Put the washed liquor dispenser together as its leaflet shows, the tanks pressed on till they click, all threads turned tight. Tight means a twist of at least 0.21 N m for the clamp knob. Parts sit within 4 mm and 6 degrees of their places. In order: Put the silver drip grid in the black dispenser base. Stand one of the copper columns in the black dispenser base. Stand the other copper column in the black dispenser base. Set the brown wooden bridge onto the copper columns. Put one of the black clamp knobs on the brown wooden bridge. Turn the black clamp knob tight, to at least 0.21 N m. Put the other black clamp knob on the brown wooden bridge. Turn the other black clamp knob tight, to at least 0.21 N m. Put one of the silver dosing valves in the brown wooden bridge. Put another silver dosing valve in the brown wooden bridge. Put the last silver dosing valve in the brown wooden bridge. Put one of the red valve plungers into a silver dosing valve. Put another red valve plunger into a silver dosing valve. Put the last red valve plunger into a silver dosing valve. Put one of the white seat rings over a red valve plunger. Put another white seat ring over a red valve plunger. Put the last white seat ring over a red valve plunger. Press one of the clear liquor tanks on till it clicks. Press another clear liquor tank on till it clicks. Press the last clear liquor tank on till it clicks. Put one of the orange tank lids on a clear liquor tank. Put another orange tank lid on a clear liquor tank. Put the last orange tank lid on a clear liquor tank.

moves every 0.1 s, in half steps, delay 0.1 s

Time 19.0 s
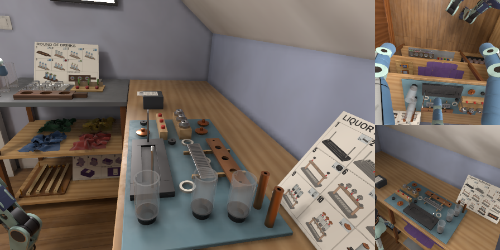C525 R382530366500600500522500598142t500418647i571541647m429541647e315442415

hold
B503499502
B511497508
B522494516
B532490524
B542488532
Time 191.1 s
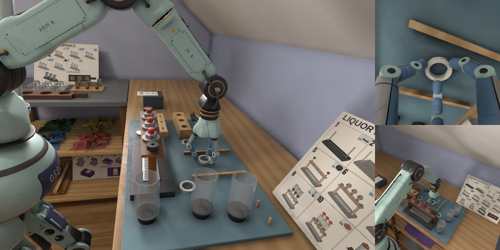C525 R522604414500600500600500501042t500472647i527515647m475514647e458483403

R485418490500492500500
R472398481500488500500
R457396471500486500500
R442402462500482502500
R430414453500480502500
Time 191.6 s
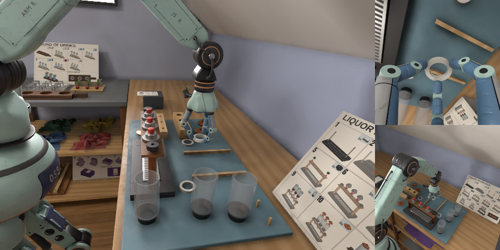C525 R514580409501600500599499511042t500472647i527515647m475514647e446468400

R424422448498478502500
R417428445498478502500
R415436443498480502500
R413452441498484502500
R413472443498486502500
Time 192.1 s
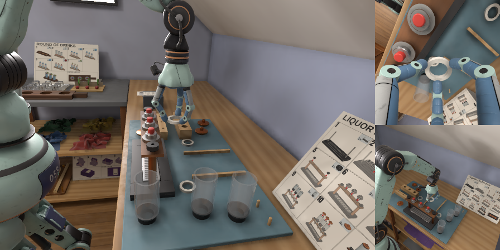C525 R493560395501600500596499529042t500472647i527515647m475514647e422451393

R431504455
R454528469500496502500
R478536484
R493532493
R500518498
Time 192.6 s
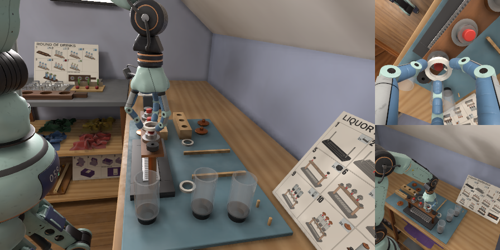C525 R479564386501600500594499535042t500472647i527515647m475514647e411446391

hold
hold
R500504502
R500506502
R500508500
R500510500
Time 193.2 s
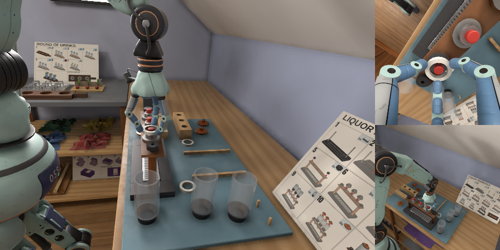C525 R479566386500600500594500535042t500472647i527515647m475514647e413447391

R500514500
R500514500
R500514500
R500512500
hold
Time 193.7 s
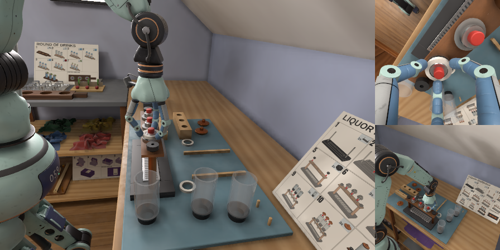C525 R479569386500600500594500535042t500472647i527515647m475514647e415448391

hold
hold
R500500500500496500500t500502499i497498499m503498499
R500500500500494500500t500499500i499500500m501500500
Rt500498500i502501500m498501500
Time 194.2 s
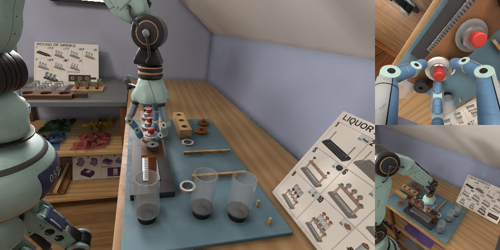C525 R479570386500600500593500536043t500472647i527515647m475514647e415448391

R500496500t500496500i504502500m496502500
R500480500500502500500t500491500i508505500m492505500
R500462502500506500500i505503500m493504500
R503444508500506500500
R508434519500506500500
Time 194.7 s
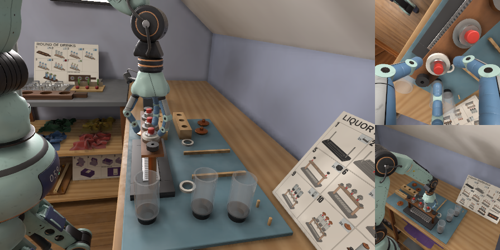C525 R480564387501600500594499535059t500463647i533519647m468519647e412447391

R523448546500510500500i499500500
R536474572500516502500
R544506590500522502500
R549532597500528500500
R547550597502532500500
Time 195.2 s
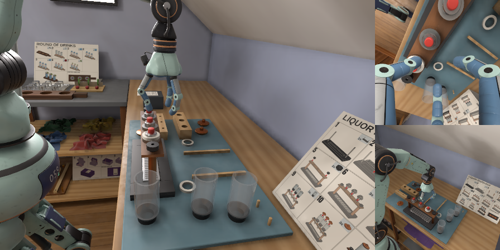C525 R488557404500600499598500521061t500462647i533519647m467519647e413447394

R545558596502534500500
R544564594502536498500
R544570590502536498500
R542574586502536500500
R539580582502534498500
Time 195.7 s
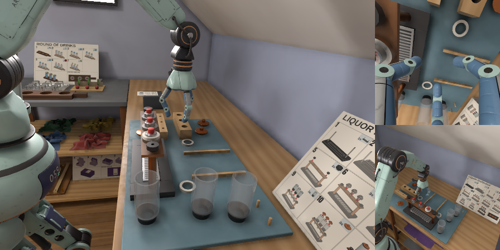C525 R500573429499600499599500488061t500462647i533519647m467519647e432458405

R536588574502528498500
R531592565502522498500
R521586546502514498500
R513574527502508498500
R507554509
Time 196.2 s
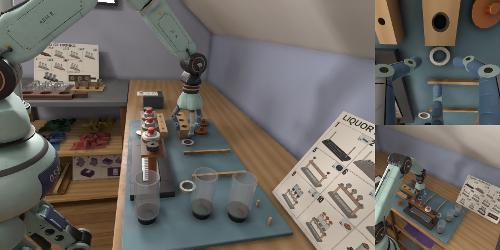C525 R508596446500600499595500468061t500462647i533519647m467519647e448475417

R502536502
R500518500
hold
hold
hold
R500510500
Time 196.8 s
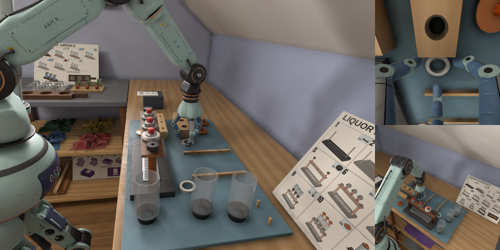C525 R508603446500600500594500467061t500462647i533519647m467519647e451480419

R500518500
R502520500
R502516500
R500512498
R500506500
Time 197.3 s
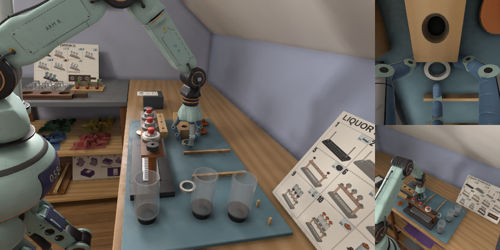C525 R509606446500600500594500467061t500462647i533519647m467519647e453482420

R500502500
hold
Rm501500500
Ri500499500
Rt500506500i495496500m506497500
Rt500512500i489493500m511494500
Rt500512500m511494500
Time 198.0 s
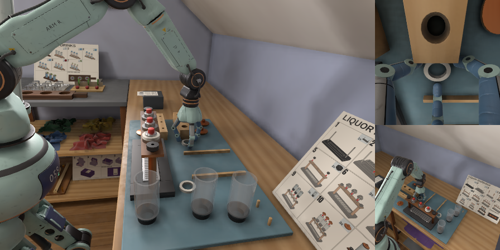C525 R509607446501600500594499467056t500465647i532519647m469518647e453482420

Rm507496500
Rt500504499i494497498m505497498
Ri494496497m505496497
Rt500503498
hold
Ri494497498
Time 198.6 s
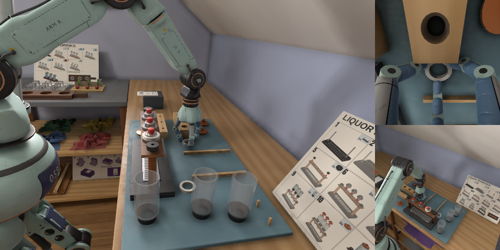C525 R509607446501600500594500467043t500472647i527515647m475514646e453482420

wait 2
R500490500
R500478500
R500458498500498500500
R497440494500496500500
R491414487500490500500
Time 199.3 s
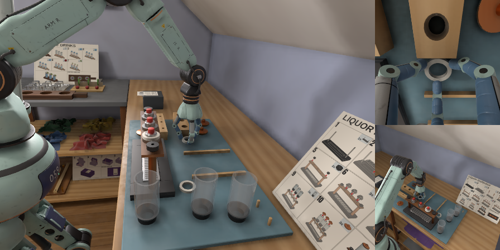C525 R509602446500600500595500467043t500471646i526515647m475514646e451480419

R481396476500484500500
R467394459500476502500
R458402444498472502500t500504499i495497499m505498499
R448414433498470502500
R441426424498468502500
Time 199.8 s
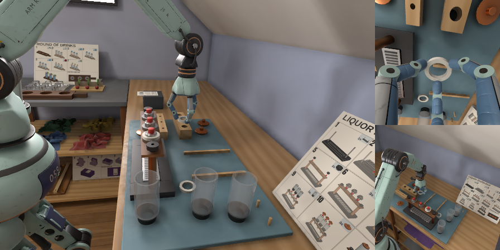C525 R502576438501600500599499484042t500471646i526515647m475514646e437462410

R435440417498468502500
R432448413500470502500
R432460411500476502500
R434472415498480502500
R448498433498488502500
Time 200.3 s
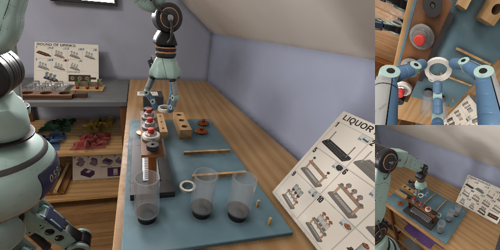C525 R485560416501600501599499512043t500472646i527515647m475515647e415448397

R465522454498494502500
R483532476
R495528492
R500518500
hold
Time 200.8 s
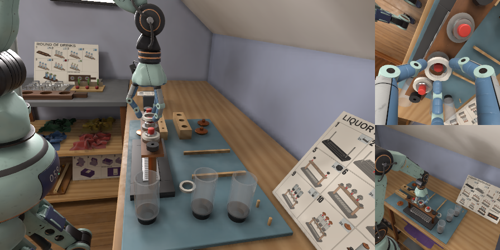C525 R476564405500600500598500518043t500472646i527515647m475515647e410446394

R500500500
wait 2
R500502500
R500506500
R500510500
R500510500
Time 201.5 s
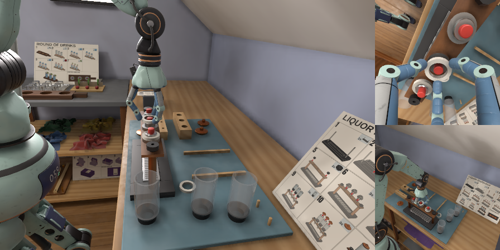C525 R476566405500600500598500518043t500472646i527515647m475515647e411446394

R500512500
R500514500
R500514500
R500512500
R500508500
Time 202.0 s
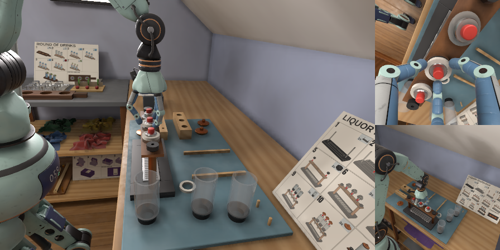C525 R476569405500600500598500518043t500472646i527515647m475515647e413447395

hold
hold
R500500500500496500500t500503499i496498499m503497499
R500500500500494500500t500501500i499499500m501499500
Rt500499500i501501500m499501500
